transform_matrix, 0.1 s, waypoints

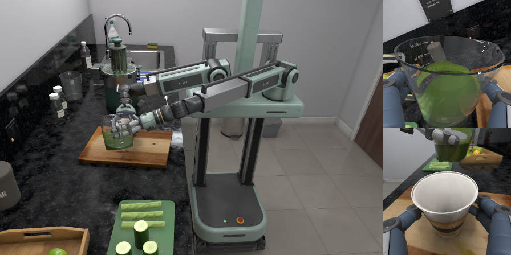R 296 -602 92, 93 10 -34, 10 -99 0, 71, tips 0 -46 146, 12 43 147, -12 41 146. L 468 -606 201, 15 -95 -28, -93 -4 -38, 107, tips 0 63 146, 12 -61 147, -12 -60 147. Camera 1415 -429 797, -85 9 -52, 8 100 5
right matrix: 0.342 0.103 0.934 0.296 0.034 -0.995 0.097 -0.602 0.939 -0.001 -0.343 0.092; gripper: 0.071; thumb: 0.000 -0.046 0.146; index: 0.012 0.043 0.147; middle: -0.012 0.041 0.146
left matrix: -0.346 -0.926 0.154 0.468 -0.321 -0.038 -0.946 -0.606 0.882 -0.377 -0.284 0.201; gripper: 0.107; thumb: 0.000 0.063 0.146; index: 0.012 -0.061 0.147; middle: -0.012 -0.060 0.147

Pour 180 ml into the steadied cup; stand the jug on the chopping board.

right matrix: 0.342 0.115 0.933 0.295 0.039 -0.993 0.108 -0.603 0.939 0.000 -0.344 0.093; gripper: 0.067; thumb: 0.000 -0.044 0.146; index: 0.012 0.042 0.147; middle: -0.012 0.041 0.147
left matrix: -0.536 -0.840 0.086 0.453 -0.298 0.093 -0.950 -0.606 0.790 -0.534 -0.301 0.210; gripper: 0.093; thumb: 0.000 0.026 0.146; index: 0.012 -0.032 0.148; middle: -0.012 -0.031 0.148
